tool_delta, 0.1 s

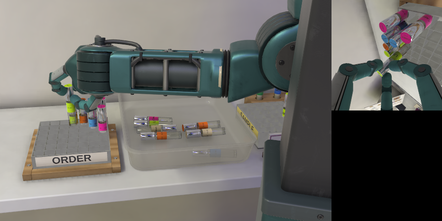R -183 307 727, -52 63 58, -41 41 -82, 15, tips 0 -17 152, 11 7 151, -15 9 152. Base. Camera 427, 0 43 90, 100 -1 0

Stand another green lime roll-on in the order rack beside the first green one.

R501501500500500500485t500504498i499500500m504497498
